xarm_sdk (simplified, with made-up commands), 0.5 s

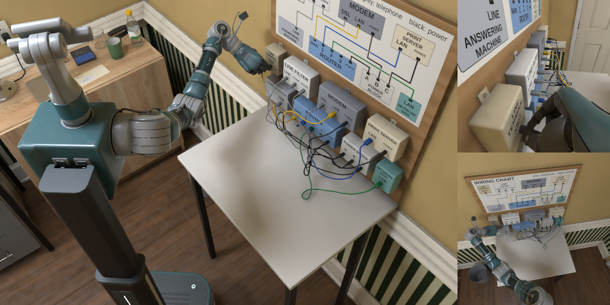R 622 -449 261, 32 -53 -78, -83 -56 4, 0, tips 17 35 124, 16 56 125, 6 45 63, -10 43 56, -22 42 51. Base. Camera -626 -485 1248, 64 11 -76, 8 -99 -8
arm.set_servo_cartesian([621.7, -448.9, 260.8, 177.3, -38.2, -54.3])
arm.set_gripper_position(0)
arm.move_thumb(16.9, 35.5, 123.7)
arm.move_index(16.1, 55.7, 125.4)
arm.move_middle(6.5, 45.1, 62.8)
arm.move_ring(-9.9, 43.5, 55.6)
arm.move_little(-21.8, 41.6, 50.7)
base.move(0.0, 0.0, 0.0)

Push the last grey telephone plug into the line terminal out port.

arm.set_servo_cartesian([620.5, -447.4, 260.7, 177.3, -38.1, -54.4])
arm.set_gripper_position(34)
arm.move_thumb(16.7, 32.6, 123.3)
arm.move_index(15.9, 58.4, 125.8)
arm.move_ring(-10.0, 42.9, 55.7)
arm.move_little(-21.5, 41.6, 50.7)
base.move(-0.3, 0.2, 0.0)
